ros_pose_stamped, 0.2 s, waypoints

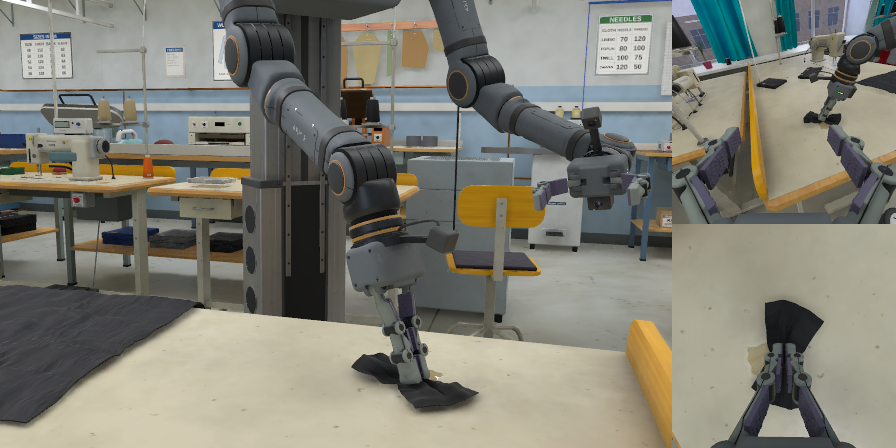R 554 -155 21, 35 10 -93, 29 -96 0, 3. L 540 120 196, 51 -84 -21, -86 -49 -13, 106. Camera 1106 -550 287, -87 47 -15, 47 88 1
right_pose: {position: {x: 0.5542, y: -0.1553, z: 0.0214}, orientation: {x: -0.972, y: -0.144, z: -0.182, w: 0.025}}
right_gripper: {position: 0.0026}
left_pose: {position: {x: 0.5403, y: 0.1204, z: 0.1961}, orientation: {x: 0.649, y: -0.427, z: 0.569, w: 0.271}}
left_gripper: {position: 0.1060}

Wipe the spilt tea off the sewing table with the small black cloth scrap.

right_pose: {position: {x: 0.5664, y: -0.1362, z: 0.0163}, orientation: {x: -0.972, y: -0.144, z: -0.182, w: 0.026}}
right_gripper: {position: 0.0012}
left_pose: {position: {x: 0.5418, y: 0.1202, z: 0.1953}, orientation: {x: 0.649, y: -0.427, z: 0.568, w: 0.272}}
